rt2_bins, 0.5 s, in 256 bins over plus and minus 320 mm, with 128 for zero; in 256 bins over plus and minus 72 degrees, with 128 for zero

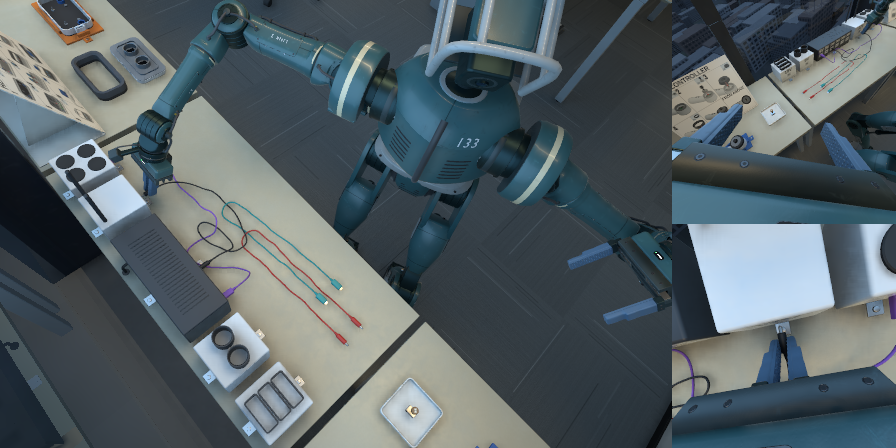R 398 -606 49, 32 -11 -94, -34 -94 0, 11. L 306 359 403, 57 -60 -56, -82 -45 -35, 110. Base. Camera 760 -4 1038, -46 -11 -88, -45 88 12

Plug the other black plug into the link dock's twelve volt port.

0 134 126 128 128 128 128 242 128 128 128 128 128 128 0 128 128 128
